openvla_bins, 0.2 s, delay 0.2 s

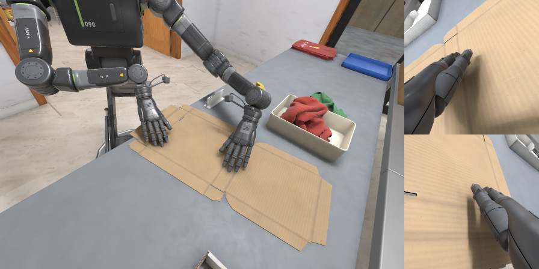R -192 -17 769, -9 72 68, 49 63 -60, 31, tips 55 104 74, 27 144 96, 4 156 98, -18 145 97, -40 120 89. L 124 69 728, -11 73 68, 40 -59 70, 31, tips 56 -104 75, 27 -144 97, 5 -156 98, -18 -145 97, -40 -120 89. Base. Camera 526, 11 -71 -69

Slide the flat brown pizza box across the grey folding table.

114 137 117 128 128 128 75 128 128 128 128 128 128 128 126 129 128 129 128 128 128 128 117 129 126 128 128 128 77 128 128 128 128 128 128 128 128 128 128 128 128 128 128 128 128 128 128
